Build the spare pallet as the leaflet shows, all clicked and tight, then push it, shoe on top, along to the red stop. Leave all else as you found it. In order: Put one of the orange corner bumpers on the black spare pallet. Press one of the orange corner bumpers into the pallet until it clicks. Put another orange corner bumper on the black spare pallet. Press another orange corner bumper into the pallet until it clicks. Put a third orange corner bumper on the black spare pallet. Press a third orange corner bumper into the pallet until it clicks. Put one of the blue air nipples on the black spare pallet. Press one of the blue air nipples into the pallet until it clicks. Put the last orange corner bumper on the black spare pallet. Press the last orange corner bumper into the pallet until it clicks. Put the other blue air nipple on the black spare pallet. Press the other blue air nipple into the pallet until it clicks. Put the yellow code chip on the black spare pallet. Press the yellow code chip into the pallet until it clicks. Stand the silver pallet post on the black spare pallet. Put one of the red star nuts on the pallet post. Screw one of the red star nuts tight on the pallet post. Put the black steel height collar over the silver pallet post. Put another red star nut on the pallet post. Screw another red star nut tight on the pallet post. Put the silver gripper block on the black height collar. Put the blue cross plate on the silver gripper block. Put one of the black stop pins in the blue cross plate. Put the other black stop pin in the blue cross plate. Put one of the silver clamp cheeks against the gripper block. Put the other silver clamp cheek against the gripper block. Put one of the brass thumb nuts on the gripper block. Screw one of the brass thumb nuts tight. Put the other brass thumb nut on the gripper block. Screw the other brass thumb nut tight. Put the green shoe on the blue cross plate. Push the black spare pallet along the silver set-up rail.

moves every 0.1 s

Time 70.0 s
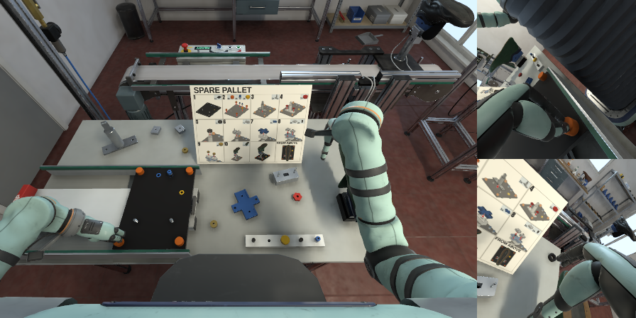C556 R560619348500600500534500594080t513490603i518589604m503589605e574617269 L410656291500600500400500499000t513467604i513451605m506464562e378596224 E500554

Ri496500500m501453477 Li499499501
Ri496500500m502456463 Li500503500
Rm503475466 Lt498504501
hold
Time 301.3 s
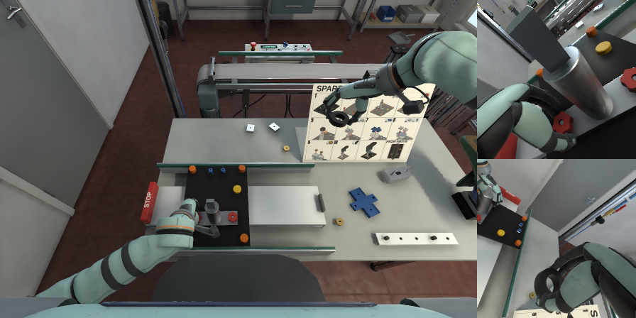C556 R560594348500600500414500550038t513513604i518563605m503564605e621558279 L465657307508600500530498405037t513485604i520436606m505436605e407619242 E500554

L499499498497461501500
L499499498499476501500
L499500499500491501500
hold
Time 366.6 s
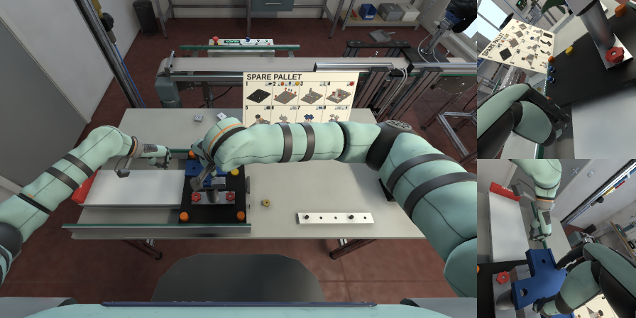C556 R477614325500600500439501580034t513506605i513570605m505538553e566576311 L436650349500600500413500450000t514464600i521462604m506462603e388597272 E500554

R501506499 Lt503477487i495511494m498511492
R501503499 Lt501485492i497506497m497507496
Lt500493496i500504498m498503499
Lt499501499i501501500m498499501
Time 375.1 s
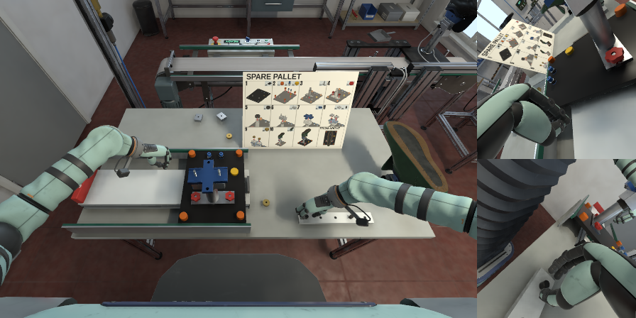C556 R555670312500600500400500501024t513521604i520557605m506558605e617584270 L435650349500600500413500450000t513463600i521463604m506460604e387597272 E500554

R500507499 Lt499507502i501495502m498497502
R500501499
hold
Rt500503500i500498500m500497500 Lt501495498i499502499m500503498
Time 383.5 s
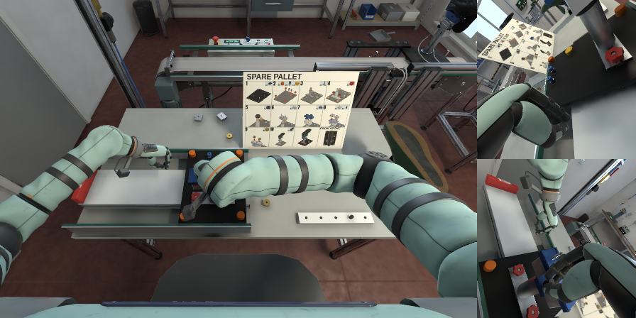C556 R478620314500600500451500587004t512529605i520546605m505547606e562590304 L436650349500600500413500450000t512468601i521459605m504457606e388597272 E500554

R501500499t500504499m500497499 Lt503480491i496510495m499511493
Rt500499500i500500499m500501500 Lt505469483i494516492m498516489
Ri500501500 Lt504476487i495511494m498512492
Rt500498500i500502500m500502500 Lt502485492i497506497m497507496
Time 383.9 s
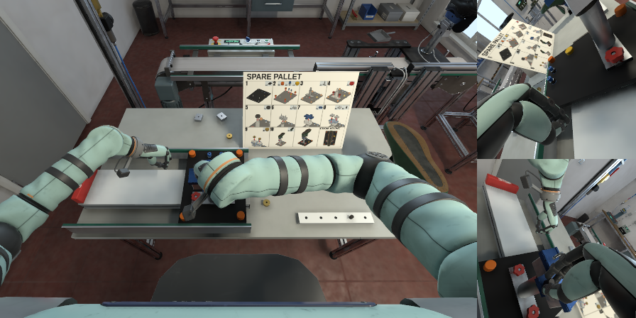C556 R478620314500600500451500587007t512528605i520546605m505548606e562590304 L436650349500600500413500450000t513463600i519461604m506461603e388597272 E500554

Rt500498500i500503501m500502500 Lt500493496i499504498m498503498
Rt500497500i500504500m500503500 Lt499500499i501501500m498500501
Rt500493500i500509500m500509500 Lt498507502i500496502m498497503
Rt500495500 Lm499497502
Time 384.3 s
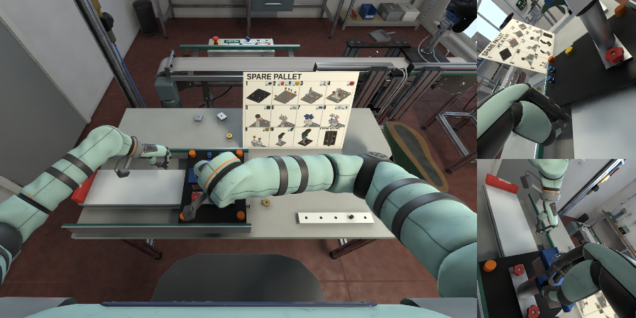C556 R478620314500600500451500587014t512524605i520551605m506552606e562590304 L436650349500600500413500450000t513464600i521460605m504460605e388597272 E500554

Rm500506499 Li500498500
Ri500503500m500502499 Lt500495499i499504499m500503498
Lt503480491i497510495m499510493
Lt505469482i495515492m499516489
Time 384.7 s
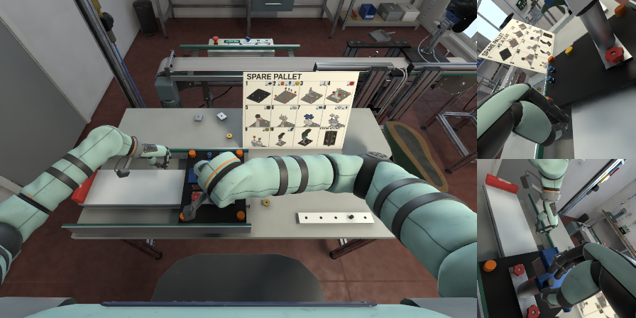C556 R478620314500600500451500587023t512521605i520557605m506558605e562590304 L436650349500600500413500450000t512465601i521462604m505460604e388597272 E500554

Lt504476486i495511494m498512492
Lt502485492i497506497m497508495
Lt501492496i500503499m498504498
Lt500500499i501499500m498500500
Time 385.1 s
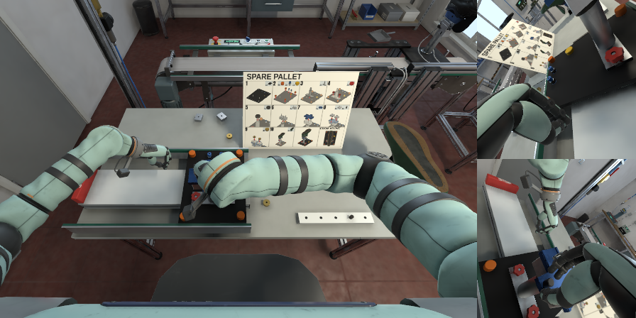C556 R478620314500600500451500587024t512521605i520558605m506558605e562590304 L436650349500600500413500450000t513463601i521462604m506461604e388597272 E500554

Lt499507501i500495502m498497502
R501491499
R502479499 Li500498501
R508468505500498500500 Lt501495499i499504499m500503498
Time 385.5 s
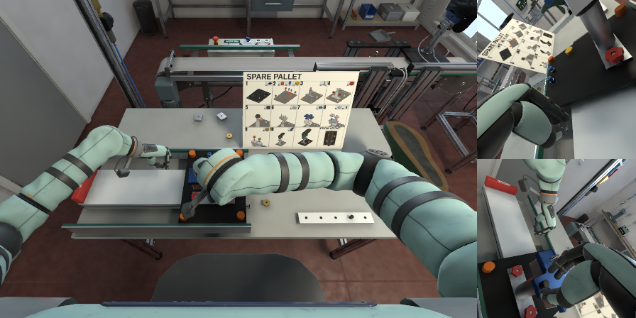C556 R478616314500600500451500587024t512521605i520558605m506558605e562589305 L436650349500600500413500450000t512469601i521458606m504458606e388597272 E500554

R517461514500496500500 Lt503480492i496511495m499510494
R528463522500495500500 Lt505470483i494516491m498516489
R539470528500494500500 Lt503477487i495512493m497512492
R547479529500493500500 Lt502485492i497507496m497508495
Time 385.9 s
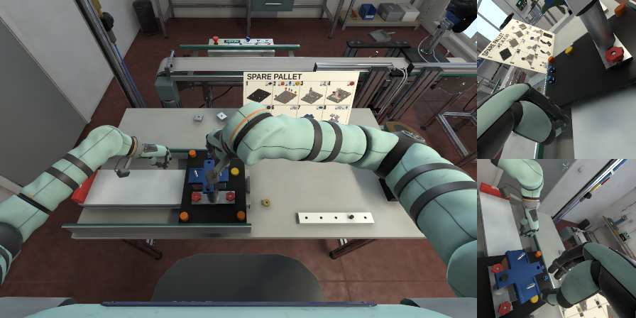C556 R490601324500600500444500583024t512521605i520558605m506558605e574579308 L436650349500600500413500450000t513463600i519462604m506461604e388597272 E500554

R551487527500493500500e548496484 Lt501492496i500503499m497504498
R553494523500492500500e547501477 Lt499500500i501499501m497500501
R555500519500491499500e546502473 Lt499507502i500496502m498497502
R556504515500491499500 Li500497501
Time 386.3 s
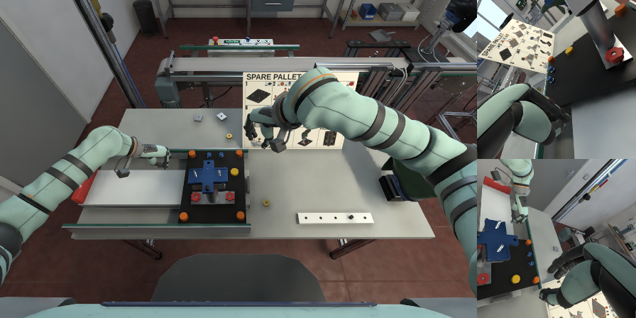C556 R512598334500600500434500575024t512521605i520558605m506558605e596579298 L435650349500600500413500450000t512464601i521460605m503460605e387597272 E500554

R557508511500491500500
R557513506501491500500 Lt500495498i499503499m500503498
R556516501501490499500e532503460 Lt502480491i497509495m499510493
R555519496500490499500e528503459 Lt505469483i495515492m499516489
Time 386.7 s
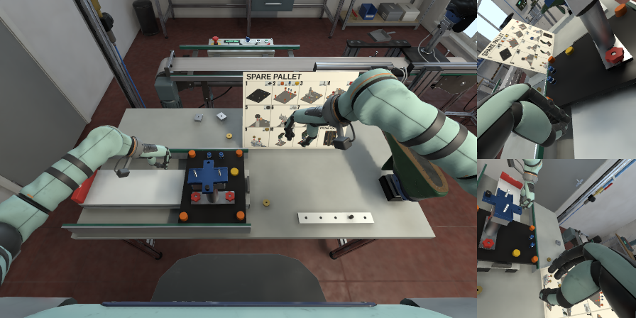C556 R538604338499600500424499565024t512521605i520558605m506558605e613579281 L435650349500600500413500450000t512465601i521462604m505461604e387597272 E500554

R553522492500490499500e524502460 Lt504476487i495511494m498512492
R551525488500490499500e520502460 Lt502484492i497506497m497508495
R549527485500490499500e516502461 Lt501493496i500504499m498504498
R546530481500490499500e512502463 Lt500500499i501500500m498500500
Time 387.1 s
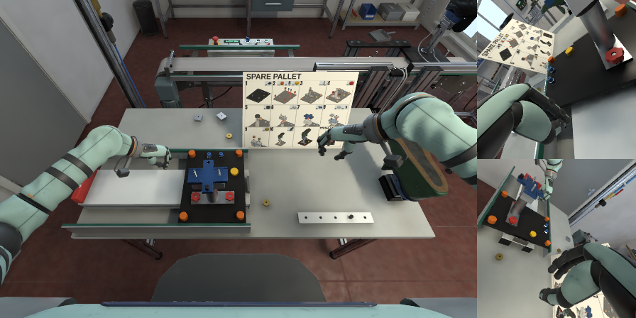C556 R558614334499600500416499554024t512521605i520558605m506558605e622580263 L435649349500600500413500450000t513463601i521462604m506461604e387597272 E500554

R544532479500490499500e508504466 Lt499507502i500496502m498497502
R541535478499491499500 Lt499507502
R537538476499491499500
R533541476500492499500 Lt501496498i499503499m500503498
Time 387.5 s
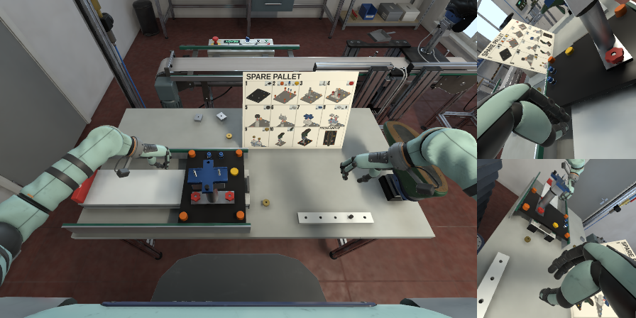C556 R579631323499600500408499540024t512521605i520558605m506558605e624582248 L435650349500600500413500450000t512469602i521458605m504458606e387597272 E500554

R529543476500493499500 Lt503480491i496510495m499511493
R524546478500493499500 Lt505469482i494516491m498516488
R518548482500494499500 Lt504476487i495512493m498512492
R512544487500495499500 Lt502485492i497507497m497507496
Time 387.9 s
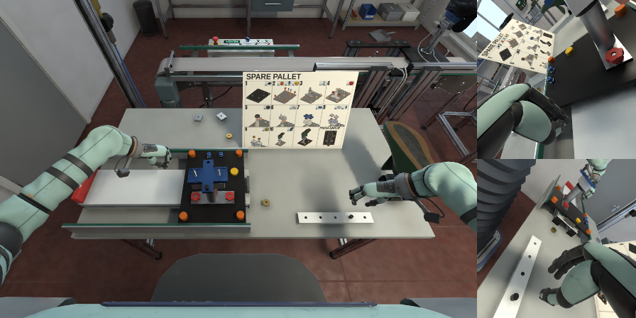C556 R591653314499600500405499530024t512521605i520558605m506558605e621590241 L435650349500600500413500450000t513463600i519462604m506461603e387597273 E500554

R506535493500497499500 Lt501493496i500504499m498503499
R501521496500498499500 Lt499500499i501500500m498500501
R499507498 Lt498507501i500497501m498497502
hold
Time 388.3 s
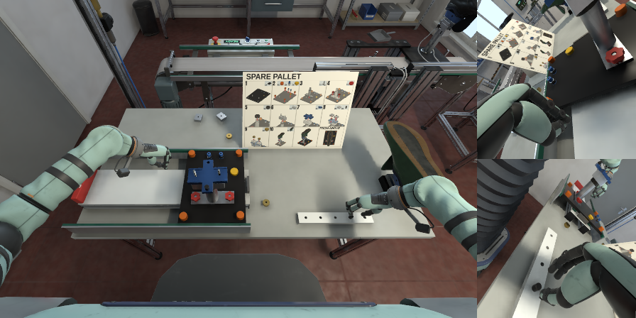C556 R592663312500600500404500527024t512521605i520558605m506558605e617595241 L435650349500600500413500450000t512465600i521461604m504460604e387597272 E500554

hold
Lt500502501
Lt502487496i498506498m499507496
Lt504474487i496513493m499513491
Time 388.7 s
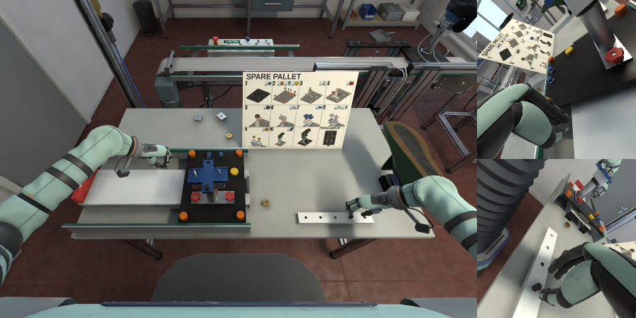C556 R592663312500600500404500527024t512521605i520558605m506558605e617595241 L435650349500600500413500450000t512469601i520460605m504458605e387597273 E500554

R499498500 Lt505470483i495515491m499515489
Lt503481490i497510494m500509494
R499498500 Lt502490495i500506497m500505497
Lt500497498i501502500m499501500
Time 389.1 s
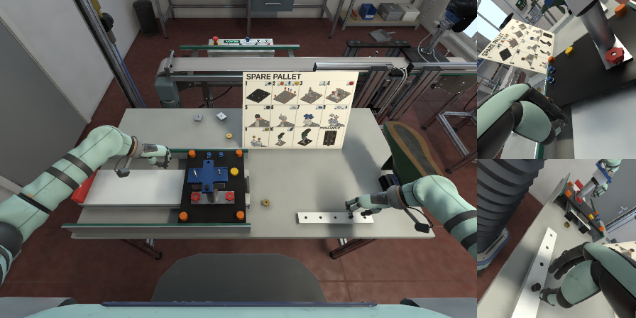C556 R592663313500600500404500527024t512521605i520558605m506558605e617595241 L435650349500600500413500450000t513462600i519460604m506462603e387597272 E500554

Lt499505501i502498501m498497502
R500501499 Lt498508501i501497501m498496502
R500510498
R499517498 Lt499505501m500498501
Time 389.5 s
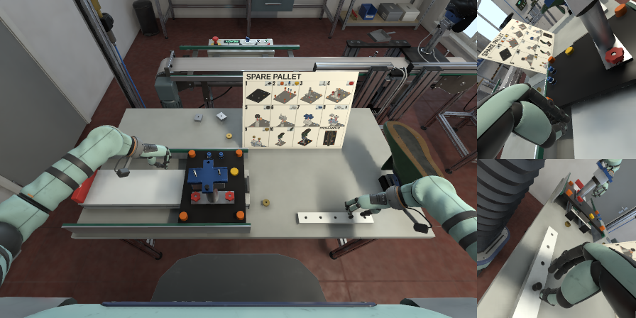C556 R592665312500600500404500527024t512521605i520558605m506558605e616596241 L435650349500600500413500450000t512468601i521460605m504459605e387597272 E500554

R499518499 Lt501495499i499501500m500503499
R500515499 Lt503480492i497508496m500511494
R500508499 Lt505469484i495514492m499516489
Lt504476488i496512494m499512492
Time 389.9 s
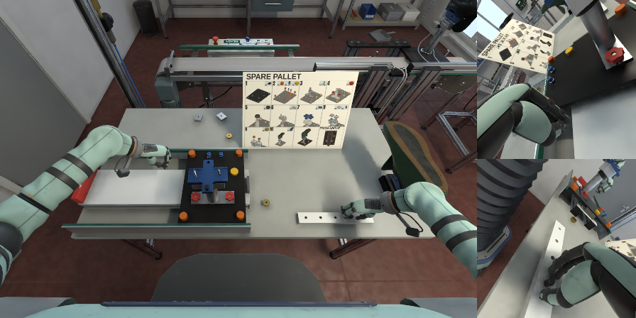C556 R592672312500600500404500527024t512521605i520558605m506558605e614600243 L435650349500600500413500450000t513463600i520463604m505461604e387597272 E500554

Lt502485493i498506497m498508495
Rt500505500i500497500m500497500 Lt501493497i500503499m498504498
Rt500507500i500495500m500496500 Lt499501499i501500500m498500500
Ri500495500m500495500 Lt498507502i500495502m499497502
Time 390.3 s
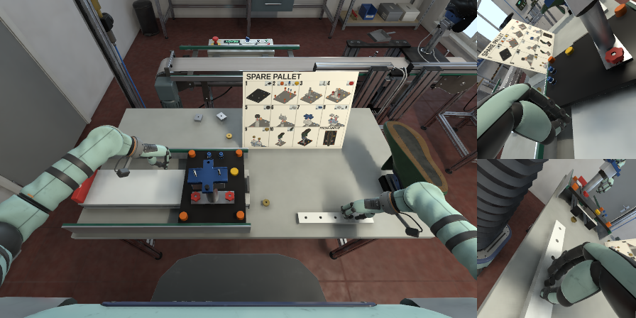C556 R592672312500600500404500527018t512524605i520555605m506556605e614600243 L435650349500600500413500450000t513462600i521461605m503461604e387597272 E500554

Rt500506500i500495500m500495500
Rt500506500i500495500m500495500 Li500498501m501498501
Rt500506500i500495500m500495500 Lt500496499i499504499m500503498
Rt500506500i500494500m500495500 Lt503480491i496511495m499511493
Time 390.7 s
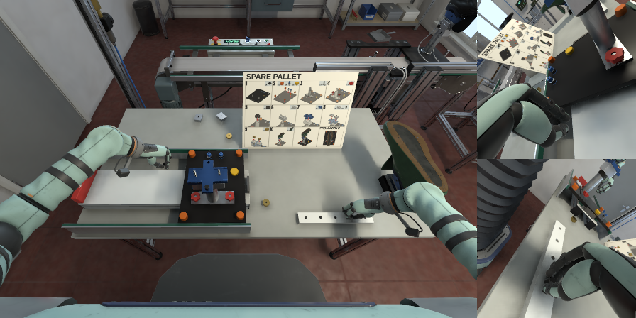C556 R592672312500600500404500527007t512530605i520550606m506551605e614600243 L435650349500600500413500450000t511468602i521458605m504459605e387597272 E500554

Rt500501499i500494500m499500500 Lt505469482i494517491m498516489
Rt501506498i499498499m500499499 Lt504476486i496512493m498513491
Rt501510496i499498498m500497498 Lt502485492i498506497m497508495
Rt501511497m500496498 Lt501492496i500503499m498504498
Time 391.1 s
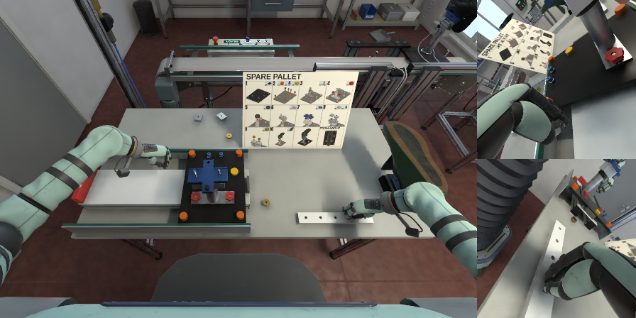C556 R592672312500600500404500527005t512532605i520548606m505550605e614600243 L435650349500600500413500450000t512463601i519462604m506461604e387597272 E500554

Rt501508498 Lt500500499i502499501m497500500
Ri499497499 Lt499507501i500495502m498497502
hold
hold
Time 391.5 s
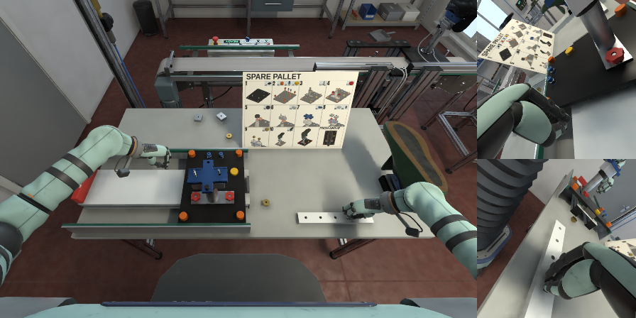C556 R592672312500600500404500527004t513532605i520548605m505550605e613600243 L435650349500600500413500450000t512467601i521458605m504458605e387597272 E500554

Rt500505498i499498499m500497499 Lt501494498i499504498m500504497
Rt500501500i500499500m500499500 Lt503479491i496512495m499511493
Rt500499500i500501500m500501500 Lt505470483i494516491m498516488
Rt500499500i500502500m500502500 Lt503477487i495511494m498512492
